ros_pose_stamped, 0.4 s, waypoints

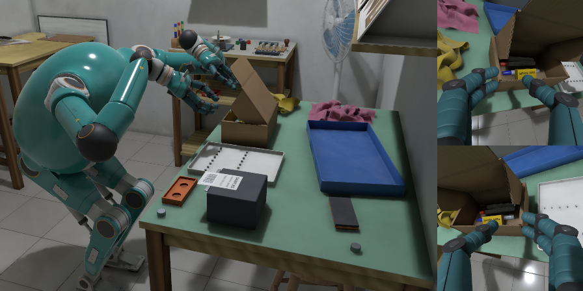R 527 -108 129, 79 32 -53, 20 -94 -27, 34, tips 0 -26 146, 12 25 146, -12 25 146. L 524 103 125, 79 -32 -53, -20 -94 27, 34, tips 0 26 146, 12 -24 146, -12 -25 146. Base. Camera 895 -1217 548, -27 86 -43, 95 30 1
right_pose: {position: {x: 0.5266, y: -0.1076, z: 0.1291}, orientation: {x: -0.873, y: -0.026, z: -0.456, w: 0.171}}
right_gripper: {position: 0.0337}
right_thumb: {thumb_x: 0.0000, thumb_y: -0.0260, thumb_z: 0.1457}
right_index: {index_x: 0.0115, index_y: 0.0245, index_z: 0.1464}
right_middle: {middle_x: -0.0115, middle_y: 0.0252, middle_z: 0.1463}
left_pose: {position: {x: 0.5242, y: 0.1030, z: 0.1249}, orientation: {x: 0.873, y: -0.026, z: 0.456, w: 0.170}}
left_gripper: {position: 0.0341}
left_thumb: {thumb_x: 0.0000, thumb_y: 0.0265, thumb_z: 0.1456}
left_index: {index_x: 0.0115, index_y: -0.0245, index_z: 0.1464}
left_middle: {middle_x: -0.0115, middle_y: -0.0249, middle_z: 0.1464}
base: {forward: 0.0000, left: 0.0000, turn_left: 0.000}

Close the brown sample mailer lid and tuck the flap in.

right_pose: {position: {x: 0.5201, y: -0.0993, z: 0.1671}, orientation: {x: -0.873, y: -0.025, z: -0.456, w: 0.168}}
right_gripper: {position: 0.0235}
right_thumb: {thumb_x: 0.0000, thumb_y: -0.0200, thumb_z: 0.1457}
right_index: {index_x: 0.0115, index_y: 0.0195, index_z: 0.1464}
right_middle: {middle_x: -0.0115, middle_y: 0.0212, middle_z: 0.1463}
left_pose: {position: {x: 0.5547, y: 0.1571, z: 0.1370}, orientation: {x: 0.904, y: -0.010, z: 0.385, w: 0.186}}
left_gripper: {position: 0.0239}
left_thumb: {thumb_x: 0.0000, thumb_y: 0.0215, thumb_z: 0.1456}
left_index: {index_x: 0.0115, index_y: -0.0191, index_z: 0.1464}
left_middle: {middle_x: -0.0115, middle_y: -0.0199, middle_z: 0.1464}
base: {forward: 0.0000, left: -0.0002, turn_left: 0.000}
